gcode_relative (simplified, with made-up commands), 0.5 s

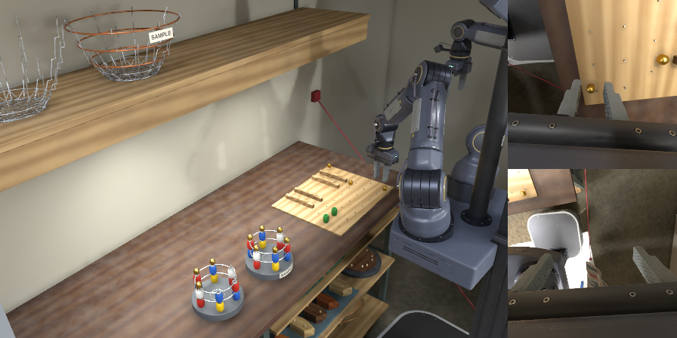R 278 -377 377, 0 0 -100, 0 -100 0, 110. L 382 -98 85, 0 1 -100, 99 -12 0, 30. Base. Camera -429 1287 993, 65 -59 -48, -69 -73 -4

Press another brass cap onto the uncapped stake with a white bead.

T1 G91 G1 X0.0 Y-0.3 Z-0.1
T2 G91 G1 X-2.4 Y-27.3 Z-17.4
